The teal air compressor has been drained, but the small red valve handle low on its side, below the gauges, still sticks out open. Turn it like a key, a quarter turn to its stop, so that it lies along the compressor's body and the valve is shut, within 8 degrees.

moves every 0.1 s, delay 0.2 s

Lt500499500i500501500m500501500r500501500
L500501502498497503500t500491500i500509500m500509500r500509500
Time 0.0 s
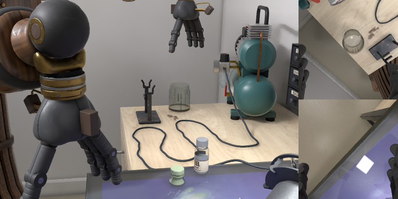C516 R471569368500600500561500579126t500425645i523574647m500574647r477574647e405534418 L529542553500600500439500421126t500576645i523426647m500426647r477426647e479496622

L501504504496493508500t500488500i500512500m500512500r500512500
L501507506493488513500t500489500i500511500m500511500r500511500
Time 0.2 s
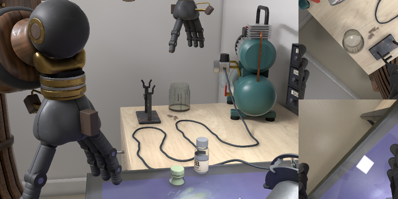C516 R471569368500600500561500579126t500425645i523574647m500574647r477574647e405534418 L529542553498600499440498420126t500573645i523429647m500429647r477429647e479495622

L502510506490485518500t500492500i500511500m500511500r500511500
L502509507489483519500t500493500i500511500m500511500r500511500
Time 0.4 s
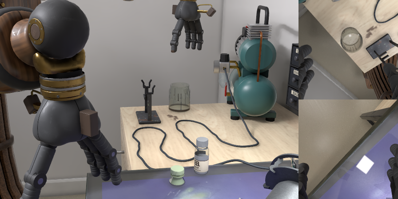C516 R471569368500600500561500579126t500425645i523574647m500574647r477574647e405534418 L529544554489599493448488415109t500565645i523438647m500438647r477438647e479495622

L502509506488482519500t500494500i500511500m500511500r500511500
L502507507488481519500t500494500i500511500m500511500r500511500
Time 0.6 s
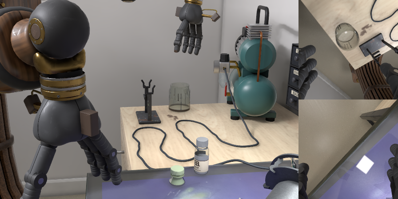C516 R471569368500600500561500579126t500425645i523574647m500574647r477574647e405534418 L529546555476595482462474411099t500561646i523444647m500444647r477444647e479498622

R499499500 L502507507488481518500t500493499i500511500m500511500r500511500
L504506507488481517500t500492499i500511500m500511500r500511500
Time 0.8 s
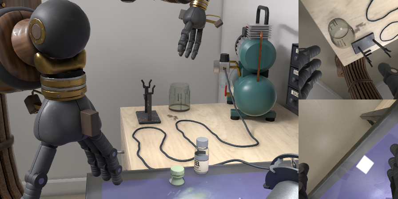C516 R471569368500600500561500579126t500425645i523574647m500574647r477574647e405534418 L529547556465589470480461410089t500558646i523451647m500451647r477451647e478497622

L505506507488481517500t500491500i500511500m500511500r500511500
L506507508488481517500t500490500i500512500m500512500r500512500
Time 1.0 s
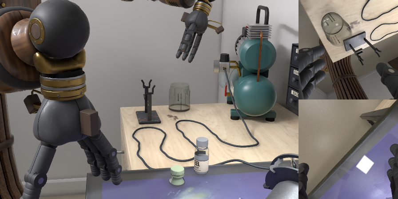C516 R471569368500600500561500579126t500425645i523574647m500574647r477574647e405534418 L530548557461583460494454411081t500555645i523456647m500456647r477456647e478496623

L506508509488480516500t500490500i500512500m500512500r500512500
L507508509487479515500t500490500i500512500m500512500r500512500
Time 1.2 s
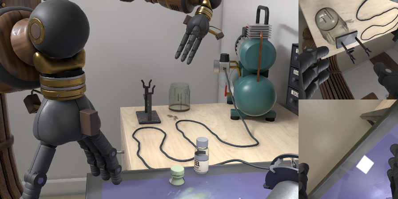C516 R471569368500600500561500579126t500425645i523574647m500574647r477574647e405534418 L531550559457570443518445418067t500549645i523464647m500464647r477464647e477498623

L508508510488479515500t500490500i500513500m500513500r500513500
L509510510488478514500t500488500i500506500m500506500r500506500
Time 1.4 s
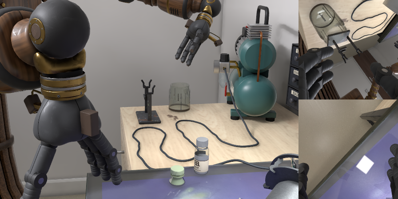C516 R471569368500600500561500579126t500425645i523574647m500574647r477574647e405534418 L533551560459562433533442426057t500544645i523470647m500470647r477470647e477498624

L510512510488477513500t500488500i500506500m500506500r500506500
L511513510488477511500t500488500
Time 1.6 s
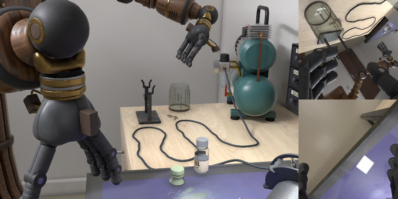C516 R471569368500600500561500579126t500425645i523574647m500574647r477574647e405534418 L535553563466548419555440442041t500537645i523478647m500478647r477478647e475498625

L510514508487477510500t500487500
L510516506487476509500t500492498i500504499m500504499r500504499
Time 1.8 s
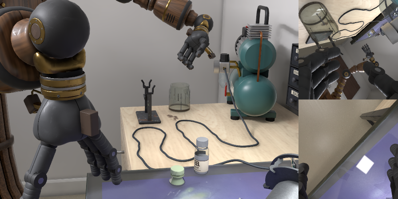C516 R471569368500600500561500579126t500425645i523574647m500574647r477574647e405534418 L538556565478538410569441458033t500530646i523480647m500480647r477480647e474498626

L511516505488475509500t500496500i500500499m500500499r500500499
L511516503488475508500t500497500i500499500m500499500r500499500
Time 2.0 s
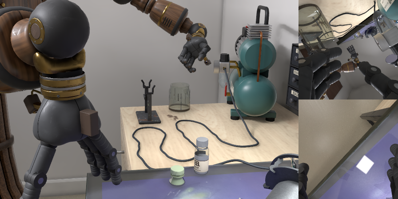C516 R471569368500600500561500579126t500425645i523574647m500574647r477574647e405534418 L541560566492527404579443477025t500524645i523482647m500482647r477482647e472500627

L511516502488475507500
L510515501489474506500
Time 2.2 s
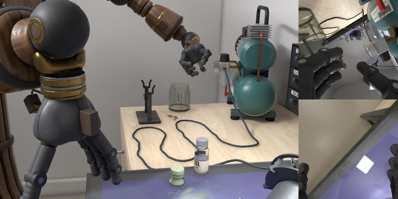C516 R471569368500600500561500579126t500425645i523574647m500574647r477574647e405534418 L543563567509519402585447498023t500523645i523482646m500482646r477482646e469501629

L510514500490474507500
L510513498490476507500
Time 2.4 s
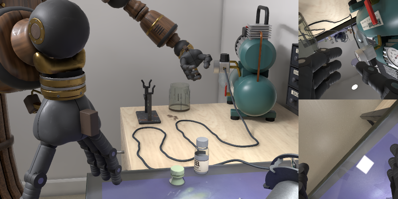C516 R471569368500600500561500579126t500425645i523574647m500574647r477574647e405534418 L546566567527511404586452519023t500521645i523481647m500481647r477481647e466503630

L510511497490477507500
L508510495491479508500
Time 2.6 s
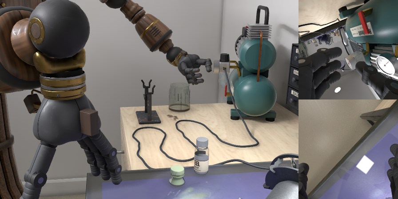C516 R471569368500600500561500579126t500425645i523574647m500574647r477574647e405534418 L549569567544506410583459538023t500521645i523481647m500481647r477481647e463505632

L506510493492481510500
L505509491492483510500
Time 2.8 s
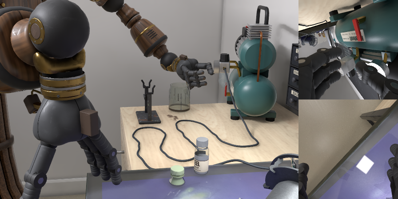C516 R471569368500600500561500579126t500425645i523574647m500574647r477574647e405534418 L551571567555503416579465550022t500521645i523481647m500481647r477481647e462507632

L504507490493486509500
L502505491494490507500
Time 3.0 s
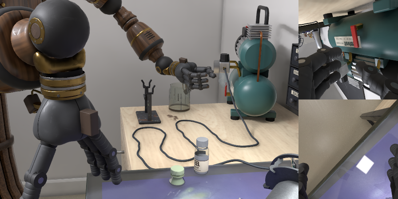C516 R471569368500600500561500579126t500425645i523574647m500574647r477574647e405534418 L552574565568503427572477565022t500521645i523481647m500481647r477481647e458511633

L501503492496493506500
L500501495497496504500
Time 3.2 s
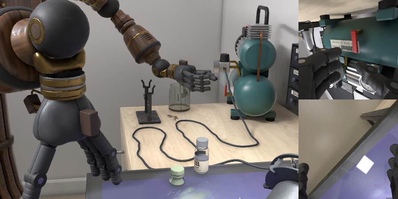C516 R471569368500600500561500579126t500425645i523574647m500574647r477574647e405534418 L553575563573504432568484572022t500521645i523481647m500481647r477481647e456514633

L500500498
hold
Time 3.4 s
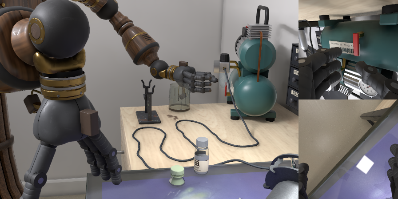C516 R471569368500600500561500579126t500425645i523574647m500574647r477574647e405534418 L553575561575505435565488575022t500521645i523481647m500481647r477481647e455514633

hold
L504500497501498500500
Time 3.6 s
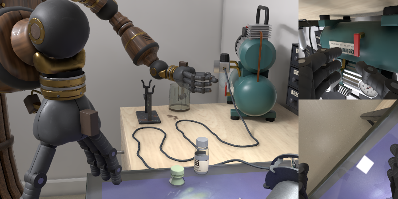C516 R471569368500600500561500579126t500425645i523574647m500574647r477574647e405534418 L553575561576505435565488575022t500521645i523481647m500481647r477481647e455515633

L509501494501496500500
L514503494500496501500
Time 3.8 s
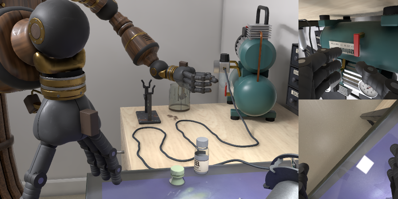C516 R471569368500600500561500579126t500425645i523574647m500574647r477574647e405534418 L554575561576505435565488575022t500521645i523481647m500481647r477481647e455515633

L517505495500495501500
L516505495501495501500
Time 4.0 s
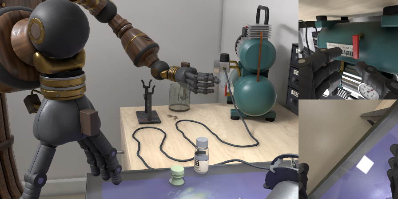C516 R471569368500600500561500579126t500425645i523574647m500574647r477574647e405534418 L557576559578506438562488577022t500521645i523481647m500481647r477481647e454520631

L513505495501496501500t500495500i500505500m500505500r500505500
L509503496
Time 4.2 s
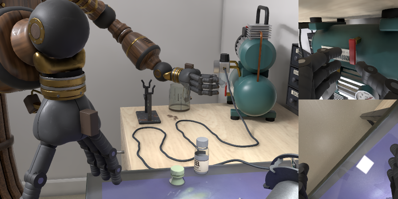C516 R471569368500600500561500579126t500425645i523574647m500574647r477574647e405534418 L561577558581506441559488580022t500521645i523481647m500481647r477481647e453525629

L506502498500498500500t500494500i500506500m500506500r500506500
L504501499t500494500i500505500m500505500r500505500
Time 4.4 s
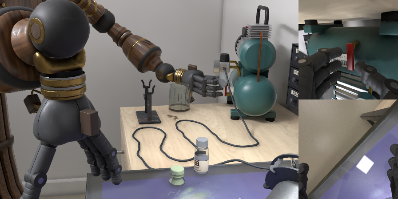C516 R471569368500600500561500579126t500425645i523574647m500574647r477574647e405534418 L563578557582507442558488581017t500518645i523484647m500484647r477484647e452529627

L503501499500499500500t500497498i500502499m500502499r500502499
Lt500495498i500502499m500502499r500502499
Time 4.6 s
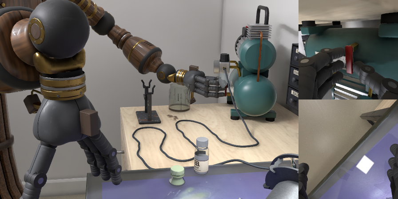C516 R471569368500600500561500579126t500425645i523574647m500574647r477574647e405534418 L564579557582507444557488581011t500516645i523486647m500487647r477487647e452530626

L501500499501500500500t500496498m500501499
L501500498504501498500t500494498i500505498m500503499r500502499
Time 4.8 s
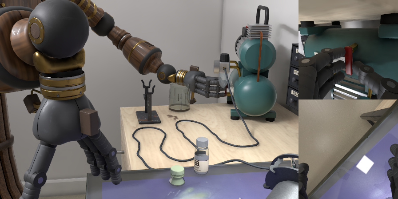C516 R471568368500600500561500579126t500425645i523574647m500574647r477574647e405534418 L564579557583507444556488582010t500515645i523486647m500487646r477488646e452531626

L500500497508503495500i500505499
L500501495511504493500
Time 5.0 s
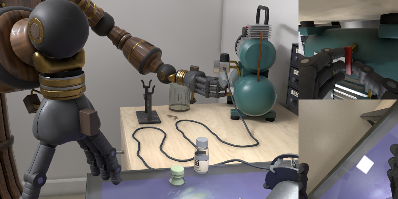C516 R471569368500600500561500579126t500425645i523574647m500574647r477574647e405534418 L564579557582507444557486581010t500515645i523486646m500487646r477489646e452530626

L500501495514505491500
L500501495516506490500
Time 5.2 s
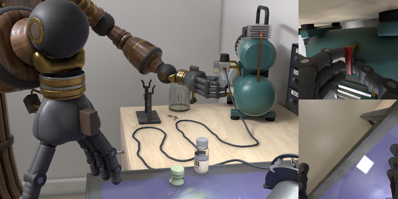C516 R471568368500600500561500579126t500425645i523574647m500574647r477574647e405534418 L564579556581508442558477578009t500515645i523487646m500488646r477490645e452530626

L501502495516506490500
L501502495516506490500
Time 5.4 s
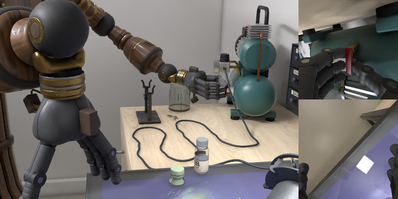C516 R471568368500600500561500579126t500425645i523574647m500574647r477574647e405534418 L564579555579509439559464572009t500515645i523486647m500488646r477490645e453530626

L500503495516506491500t500492497i500506498r500501500
L500503495516506491500
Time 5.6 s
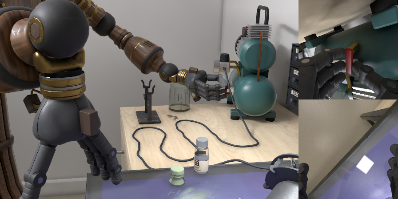C516 R471568368500600500561500579126t500425645i523574647m500574647r477574647e405534418 L564580555578510438559454567009t500515645i523486647m500488646r477490645e453530625

L500503496516506491500t500491497m500503499r500502500
L500504496516506492500t500490497m500504499
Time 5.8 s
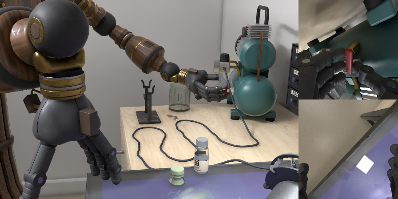C516 R471568368500600500561500579126t500425645i523574647m500574647r477574647e405534418 L564580553575513435558440555009t500515644i523488646m500488646r477490645e454530625

L500504497516507492500t500489496r500502499
L500505497517507493500i500504498m500505498r500502499
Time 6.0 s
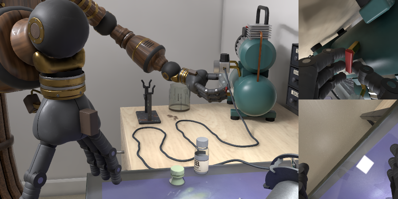C516 R471568368500600500561500579126t500425645i523574647m500574647r477574647e405534418 L564581553573516434556431545008t500514644i523489646m500488646r477491645e455529625

L500505497517507493500t500489495m500506497r500502499
L500505498517508493500m500507498
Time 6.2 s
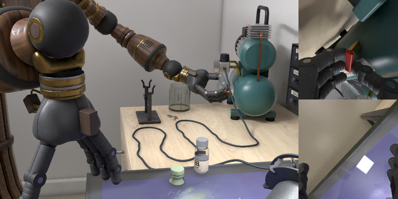C516 R471568368500600500561500579126t500425645i523574647m500574647r477574647e405534418 L564582552571520432554423533008t500513644i523490646m500488646r477492645e456528625

L501505499516508494500t500489495i500502500
L501506500516508495500
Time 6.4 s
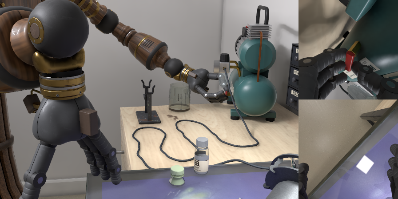C516 R471568368500600500561500579126t500425645i523574647m500574647r477574647e405534418 L564583551568524431551416520007t500513644i523491645m500488646r477493644e457527625

L501506500516508495500
L501506501515508495500i500503499
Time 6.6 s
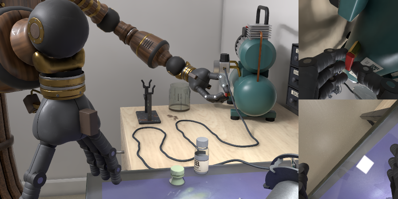C516 R471568368500600500561500579126t500425645i523574647m500574647r477574647e405534418 L564584551565530430548413507007t500513644i523491645m500488646r477493644e458526625

L501505501513507497500t500490496i500502499
L500505502508504499500
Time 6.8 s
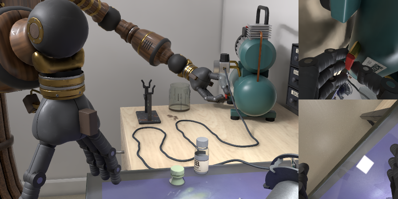C516 R470568368500600500561500579126t500425645i523574647m500574647r477574647e405534418 L564584551562535430544410495007t500513644i523492645m500488646r477493644e459525625

L500505501503501500500t500489496m500506498
hold
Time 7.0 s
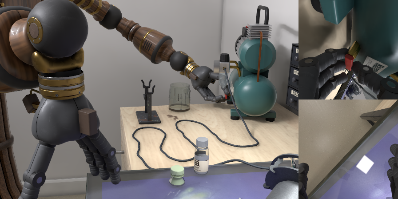C516 R470568368500600500561500579126t500425645i523574647m500574647r477574647e405534418 L564585551561538430543410488007t500514644i523492645m500489646r477493644e460523626

hold
L500502501t500491497m500504499
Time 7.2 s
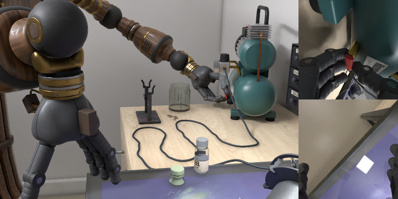C516 R470568368500600500561500579126t500425645i523574647m500574647r477574647e405534418 L564585551561538430542410487008t500514644i523492645m500489646r477493644e460523626

L500500502t500497499i500501500m500501500
L498500503500502500500t500501500i500499500m500499500r500499500
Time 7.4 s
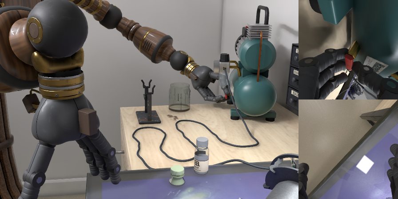C516 R470568368500600500561500579126t500425645i523574647m500574647r477574647e405534418 L564585551561538430542410487008t500514644i523492645m500489646r477493644e460523626

L494499505499503499500t500503500i500498500m500498500r500498500
L489497508497505497500t500504500i500497500m500497500r500496501
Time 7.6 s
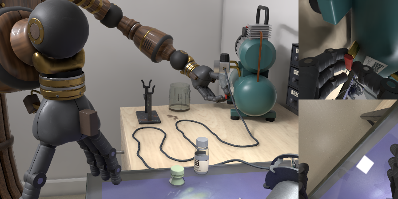C516 R471569367500600500561500579126t500425645i523574647m500574647r477574647e405534418 L564584551560538430542410487009t500515644i523491646m500487647r477493644e461522626

L484494511495507496500t500499500i500501499m500500499r500499500
L479489514492509495500t500504500i500496499m500495499r500494500
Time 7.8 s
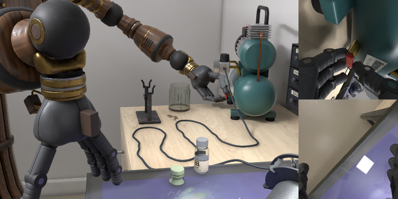C516 R471569368500600500561500579126t500425645i523574647m500574647r477574647e405534418 L561584553558536427540409488012t500516644i523489646m500486647r477492644e461519628

L475485516491511494500t500513500i500485500m500487500r500484501
L475482517490512494500t500517501i500481502m500482501r500481502
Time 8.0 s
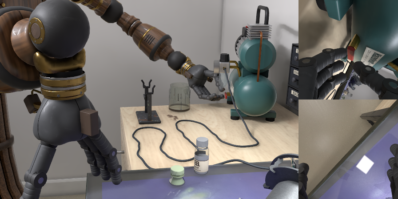C516 R471568368500600500561500579126t500425645i523574647m500574647r477574647e405534418 L557582556554530422536407490013t500517644i523489645m500486646r477490644e461515630

L476480517490511494500i500484502r500483502
L479481515491510495500t500508500
